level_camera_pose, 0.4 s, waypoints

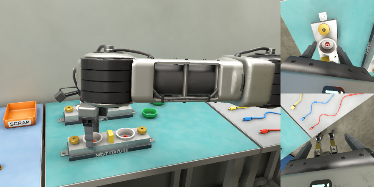R 598 212 774, 0 100 0, 100 0 -6, 110. L -123 441 653, 0 100 0, 6 0 100, 68. Base. Camera 491, 2 41 91, 100 -4 0
R649553444500600500600500494110 L469610413500600500506500600068 B500500500

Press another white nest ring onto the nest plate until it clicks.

R650553443 L469595412500600500508500600108
